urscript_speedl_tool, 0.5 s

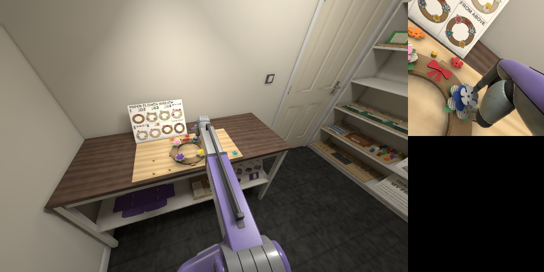R -53 655 818, -2 100 0, -27 0 96, 12, tips 15 25 122, 15 68 123, 6 35 84, -8 30 76, -18 32 68. Base. Camera 735, 0 62 78, 100 0 0

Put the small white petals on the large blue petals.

speedl(in_tool([0.000, 0.001, 0.007, 0.00, 0.00, 0.00]), a=5)
rq_move(224)
set_thumb([-0.002, -0.002, -0.001])
set_index([0.000, 0.005, 0.000])
set_middle([0.000, 0.000, 0.000])
set_ring([0.000, 0.000, 0.000])
set_little([0.000, 0.000, 0.000])
set_base([0.000, 0.000, 0.000])
